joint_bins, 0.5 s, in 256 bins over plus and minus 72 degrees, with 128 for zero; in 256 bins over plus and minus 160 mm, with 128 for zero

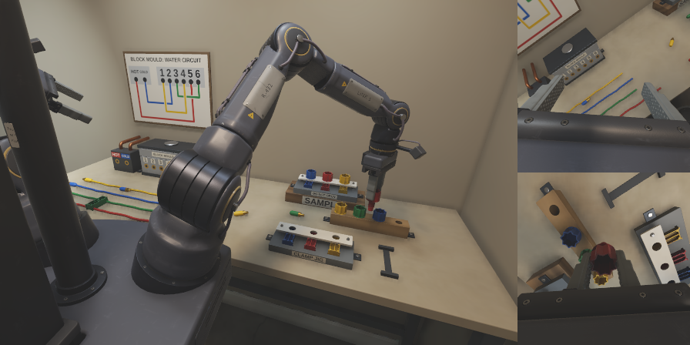R joints 6 45 -64 76 32 65 -122, 413 -566 149, 0 0 -100, -83 55 0, 33. L joints -1 -41 -11 134 14 41 100, 313 238 368, 74 -37 -57, -63 -69 -37, 110. Torso joints 558. Base. Camera -327 -375 491, 91 17 -38, 19 -98 2

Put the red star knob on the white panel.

87 116 111 174 124 106 137 1 128 128 128 128 128 128 128 255 128 128 128 128
